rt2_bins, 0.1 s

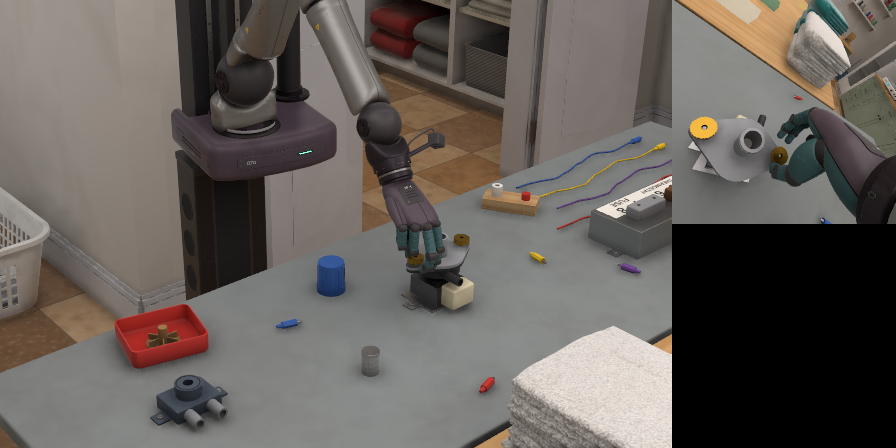R 625 76 98, -1 0 -100, 100 4 -1, 39, tips 15 18 124, 24 73 125, 6 72 125, -10 41 66, -21 39 59. Base. Camera 2046 -820 1014, -79 41 -45, 46 89 0

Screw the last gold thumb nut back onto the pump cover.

0 130 131 128 128 128 128 177 128 128 128 128 128 128 128 128 128 128 128 128 128 128 128 128 128 128
